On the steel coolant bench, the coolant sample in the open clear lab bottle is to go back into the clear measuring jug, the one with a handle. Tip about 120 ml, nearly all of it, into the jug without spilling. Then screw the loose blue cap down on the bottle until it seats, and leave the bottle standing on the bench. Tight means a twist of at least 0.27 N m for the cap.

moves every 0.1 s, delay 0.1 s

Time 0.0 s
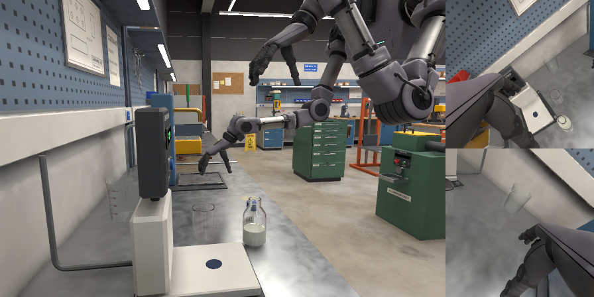C509 R491570521500600500401500484096t515488623i526605624m505606625r484606622l460602603e594508531 L534486428500600500599500516096t515512623i526395624m505394625r484394622l460398603e604500409

hold
B503504501
B510513502
B519525504
B527536506
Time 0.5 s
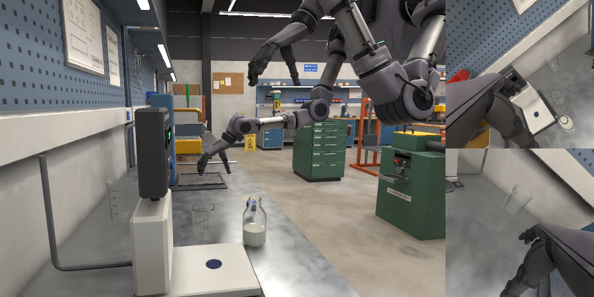C509 R488570515500600500401500484096t515488623i526605624m505606625r484606622l460602603e591508525 L532486422500600500599500517096t515512623i526395624m505394625r484394622l460398603e601500403

B533543508
B535546508
B534543508
B529537506
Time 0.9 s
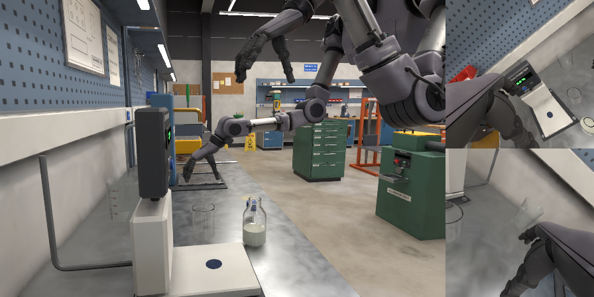C509 R478569493500600500402500482096t515488623i526605624m505606625r484606622l460602603e582508509 L523486401500600500598500519096t515512623i526395624m505394625r484394622l460398603e594500387

B521527505
B512516503
hold
hold
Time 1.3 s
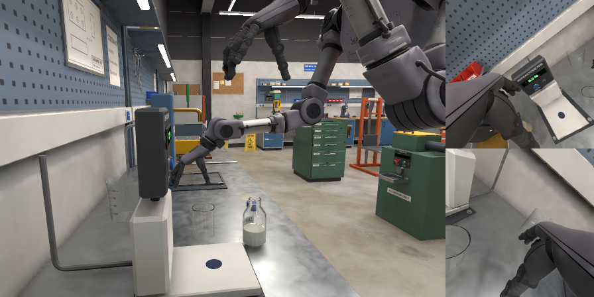C509 R472570480500600500402500480096t515488623i526605624m505606625r484606622l460602603e574508494 L518486389500600500598500520096t515512623i526395624m505394625r484394622l460398603e588500372

hold
hold
hold
hold
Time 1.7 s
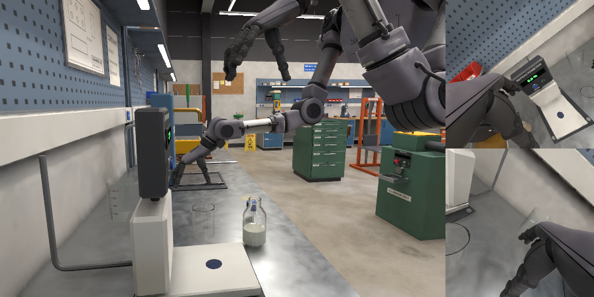C509 R472570481500600500402500481096t515488623i526605624m505606625r484606622l460602603e575508495 L518486389500600500598500520096t515512623i526395624m505394625r484394622l460398603e589500372

R501502500497500500500
R502504500493500500500
R504507500489499500500
R506509499485499500500
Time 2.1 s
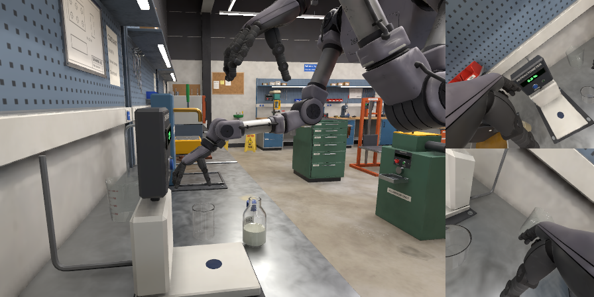C509 R473571480500600491402499480096t515488623i526605624m505606625r484606622l460602603e575509497 L518486389500600500598500520096t515512623i526395624m505394625r484394622l460398603e589500372

R511511498480500499500
R516512497477500499500
R521511497476500500500
R523509496476500500500
